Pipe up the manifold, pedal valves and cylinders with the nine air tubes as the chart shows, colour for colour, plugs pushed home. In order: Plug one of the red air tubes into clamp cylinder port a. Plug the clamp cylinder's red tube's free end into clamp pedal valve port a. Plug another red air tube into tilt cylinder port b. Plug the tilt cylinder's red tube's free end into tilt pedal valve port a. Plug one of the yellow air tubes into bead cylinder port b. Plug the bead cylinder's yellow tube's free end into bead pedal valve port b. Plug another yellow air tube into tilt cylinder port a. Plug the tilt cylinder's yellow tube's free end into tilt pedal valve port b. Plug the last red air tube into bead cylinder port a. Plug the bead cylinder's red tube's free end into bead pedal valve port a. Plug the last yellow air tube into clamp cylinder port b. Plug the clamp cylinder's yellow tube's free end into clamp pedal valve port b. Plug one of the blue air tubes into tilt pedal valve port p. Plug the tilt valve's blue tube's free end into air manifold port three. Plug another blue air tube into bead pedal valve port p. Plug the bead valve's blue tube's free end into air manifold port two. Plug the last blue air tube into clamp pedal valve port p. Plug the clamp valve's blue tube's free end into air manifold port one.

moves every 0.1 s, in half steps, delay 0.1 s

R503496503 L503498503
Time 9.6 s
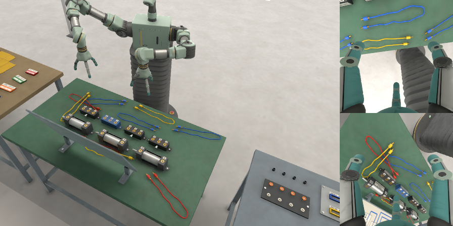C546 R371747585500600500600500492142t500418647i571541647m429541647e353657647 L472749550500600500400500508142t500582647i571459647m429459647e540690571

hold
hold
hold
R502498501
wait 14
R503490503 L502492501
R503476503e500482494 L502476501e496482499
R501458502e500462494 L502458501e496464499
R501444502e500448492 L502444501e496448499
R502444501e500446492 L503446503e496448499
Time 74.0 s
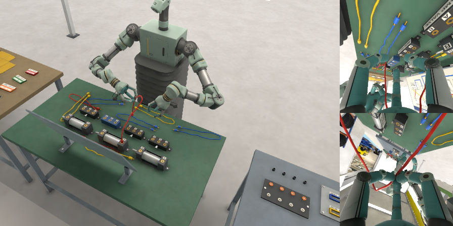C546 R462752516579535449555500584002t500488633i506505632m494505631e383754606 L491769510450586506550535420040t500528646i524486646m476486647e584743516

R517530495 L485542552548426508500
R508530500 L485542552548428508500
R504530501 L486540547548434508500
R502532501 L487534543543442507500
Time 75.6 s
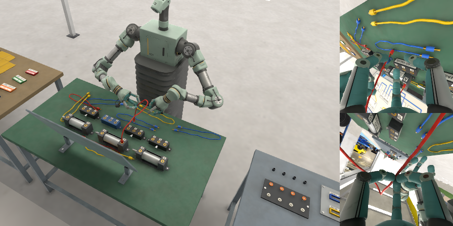C546 R465763515580534451552500585002t500488633i506505632m494505631e388759606 L486781524439579507578562492040t500528646i524486646m476486647e588757529

hold
L499498502
hold
hold
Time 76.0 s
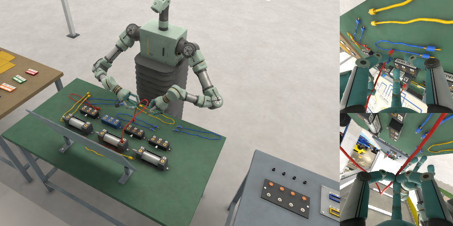C546 R465763515580534451552500585002t500488633i506505632m494505631e387759606 L486781524439579507578562492040t500528646i524486646m476486647e588757529

L479510500504500501500
L457522495509500502500
L426538489516500504500
L407550486518500505500
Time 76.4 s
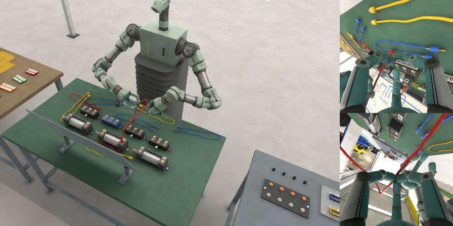C546 R465763515580535451552501585002t500488633i506505632m494505631e387759606 L483782523438578508578562493040t500528646i524486646m476486647e585758529

L401556488518500505500
L407558493516500506500e406550514
L419558502511498503500e419546520
L434556508507498502500e430542526
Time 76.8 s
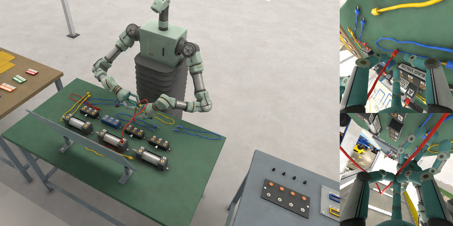C546 R465763515580534451552500585002t500488633i506505632m494505631e387759606 L469791521436575516576565499040t500528646i524486646m476486647e572766529

L447552512
L458544512
L472528510
hold
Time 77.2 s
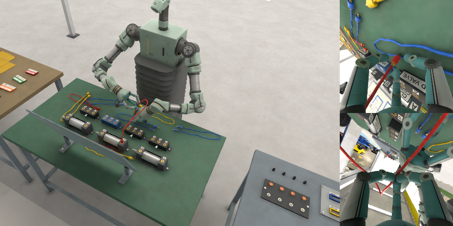C546 R465763515580534451552500585002t500488633i506505632m494505631e387759606 L459800522435574518576566501040t500528646i524486646m476486647e562772533

hold
hold
hold
L501500502t500497500i497502500m504502500
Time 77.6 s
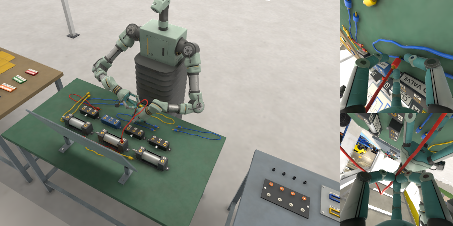C546 R465763515580534451552500585002t500488633i506505632m494505631e387759606 L457802523435574518575566501040t500528646i524486646m476486647e561773534

Lt500496500
L499500502i496502500m504502500
Lt500496500i496502500m504502500
Lt500496500i496502500m504502500
